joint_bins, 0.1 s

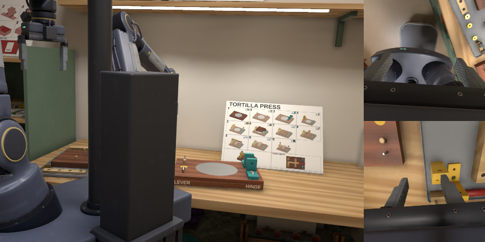R joints -9 32 -87 100 30 60 148, 268 -543 149, 0 0 -100, 78 62 0, 56. L joints -60 23 -6 75 -9 98 55, 305 -54 403, 0 0 -100, 0 -100 0, 110. Torso joints 579. Base. Camera -648 466 436, 62 -76 -17, -77 -64 4

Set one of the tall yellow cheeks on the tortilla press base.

131 132 133 128 131 125 129 129 128 128 128 128 128 128 128 255 128 128 128 128
